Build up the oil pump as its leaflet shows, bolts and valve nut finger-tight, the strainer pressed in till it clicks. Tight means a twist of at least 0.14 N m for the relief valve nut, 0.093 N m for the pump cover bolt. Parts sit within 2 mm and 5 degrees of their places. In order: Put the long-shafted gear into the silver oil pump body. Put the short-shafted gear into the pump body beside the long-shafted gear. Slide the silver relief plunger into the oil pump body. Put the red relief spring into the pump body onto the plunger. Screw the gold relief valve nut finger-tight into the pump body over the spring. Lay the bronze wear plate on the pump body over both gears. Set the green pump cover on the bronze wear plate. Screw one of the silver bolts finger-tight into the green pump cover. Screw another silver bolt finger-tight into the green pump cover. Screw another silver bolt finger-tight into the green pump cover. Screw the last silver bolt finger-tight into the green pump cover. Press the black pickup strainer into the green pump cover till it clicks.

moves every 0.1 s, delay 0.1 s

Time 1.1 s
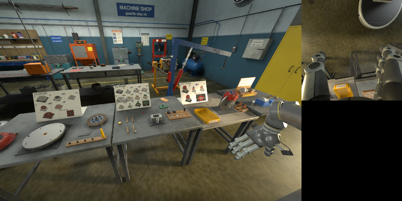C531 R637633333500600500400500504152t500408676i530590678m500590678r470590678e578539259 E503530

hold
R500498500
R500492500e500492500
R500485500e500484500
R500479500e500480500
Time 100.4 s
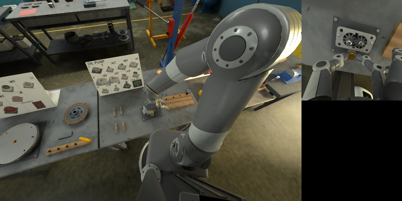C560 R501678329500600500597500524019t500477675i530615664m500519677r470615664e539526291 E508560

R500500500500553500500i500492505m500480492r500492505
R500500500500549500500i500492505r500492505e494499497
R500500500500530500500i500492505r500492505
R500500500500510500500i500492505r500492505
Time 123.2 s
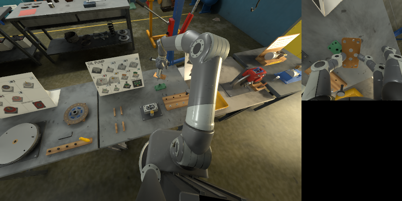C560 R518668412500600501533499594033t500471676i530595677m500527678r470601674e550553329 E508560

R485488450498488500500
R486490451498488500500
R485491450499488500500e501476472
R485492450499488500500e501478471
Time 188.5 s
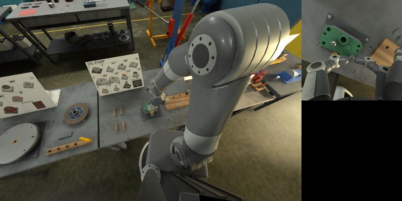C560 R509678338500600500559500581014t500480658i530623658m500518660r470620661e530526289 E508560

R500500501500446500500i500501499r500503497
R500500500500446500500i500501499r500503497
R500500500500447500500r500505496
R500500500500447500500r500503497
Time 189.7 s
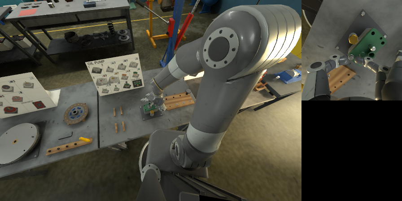C560 R509678338500600500413500549013t500480658i530625657m500517660r470625657e538526292 E508560

R501500499500471500500t500505500m500495500
Rt500501500m500495500
Rt500498500m500495500
R500500501500505500500t500502498i500499501m500495497r500499501
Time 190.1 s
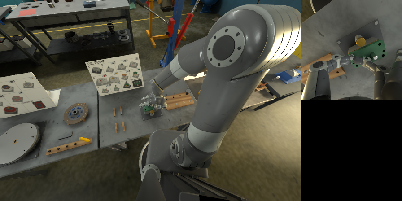C560 R509678338500600500403500525006t500483659i530625657m500512661r470625657e539526292 E508560

R500500501500524500500t500508495i500494505m500487492r500496503
R501500500500544500500t500514491i500493506m500480485r500493506
R500500500500553500500t500515491i500493506m500478484r500493506
R500500500500554500500t500516491i500492506m500476484r500492506
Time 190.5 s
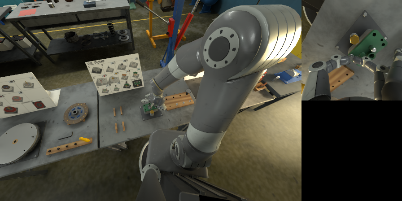C560 R509678338500600500432500573005t500484658i530619662m500512660r470619662e536526291 E508560

R500499500500553500500i500492506r500492506
R500500500500553500500i500492506r500492506
R500500500501554500500i500492505m500475483r500492505
R500500500501554500500i500492505r500492505
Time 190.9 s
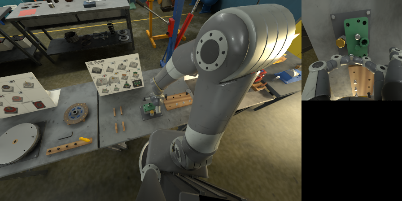C560 R509678338500600500509500600005t500484659i530610669m500512661r470610669e532526290 E508560

R500500500500553500500i500493504
R500500500500553500500t500515490i500492504r500494504
R500500500500553500500
R499500500500553500500i500494503r500496502
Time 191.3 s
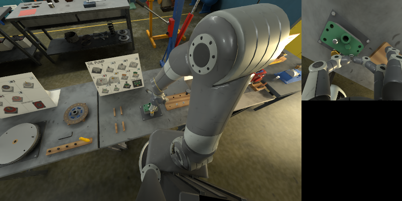C560 R510678338500600500580501560005t500484659i530600674m500512661r470603673e529526288 E508560

R499500500500553499500i500494503r500499500
R499500500500553499500
R499500500500554500500r500498500
R499500500500552500500
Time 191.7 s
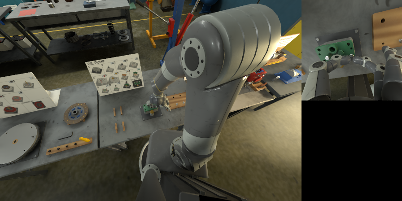C560 R510678338500600500598500481005t500484659i530595676m500513661r470601674e525526287 E508560

R499500500500542500500r500496502
R499500500500531500500r500496502
R499500500500527499500
R499500500500527499500
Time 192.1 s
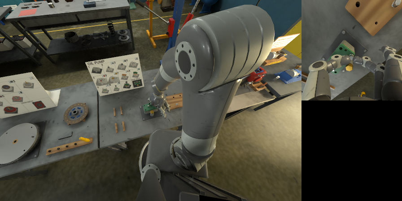C560 R509678338500600500574500432005t500484659i530595676m500513661r470596676e522526286 E508560

R499500500500527500500
R499500500500527500500
R499500500500527500500
R499500500500525500500
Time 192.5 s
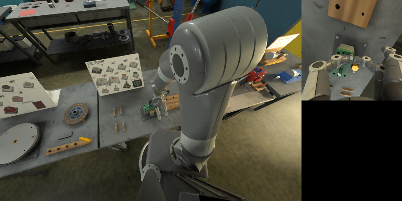C560 R509678338500600500540500408006t500484659i530595676m500513662r470595676e520526285 E508560

R500500501500515500500
R500501501500505500500
hold
hold
